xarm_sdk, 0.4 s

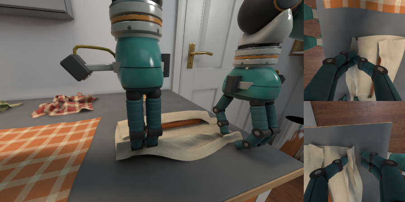R 349 -243 197, -4 -1 -100, -100 -6 4, 28, tips 0 -23 146, 12 22 147, -12 22 147. L 342 -34 230, 1 0 -100, 100 6 1, 0, tips 0 5 146, 12 -5 148, -12 -5 148. Base. Head -12 20. Camera 190 -19 352, 92 -20 -34, -21 -98 0
right.set_servo_cartesian([348.9, -242.6, 197.0, 177.9, -0.5, -86.7])
right.set_gripper_position(187)
right.move_thumb(0.0, -23.0, 145.5)
right.move_index(11.5, 21.7, 146.7)
right.move_middle(-11.5, 21.8, 146.8)
left.set_servo_cartesian([342.2, -34.2, 230.0, 179.5, 0.1, 93.3])
left.set_gripper_position(0)
left.move_thumb(0.0, 5.4, 146.0)
left.move_index(11.5, -4.6, 147.7)
left.move_middle(-11.5, -4.7, 147.6)
base.move(0.0, 0.0, 0.0)
head.move(-12.1, 20.1)

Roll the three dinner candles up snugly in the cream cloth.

right.set_servo_cartesian([339.9, -242.8, 197.1, 176.5, -0.6, -86.6])
right.set_gripper_position(201)
right.move_thumb(0.0, -24.0, 145.5)
right.move_index(11.5, 22.7, 146.6)
right.move_middle(-11.5, 22.7, 146.6)
left.set_servo_cartesian([342.1, -34.3, 230.0, 179.5, 0.1, 93.3])
left.move_thumb(0.0, -12.6, 136.3)
left.move_index(11.5, 10.6, 140.6)
left.move_middle(-11.5, 10.8, 139.9)
head.move(-12.0, 20.1)
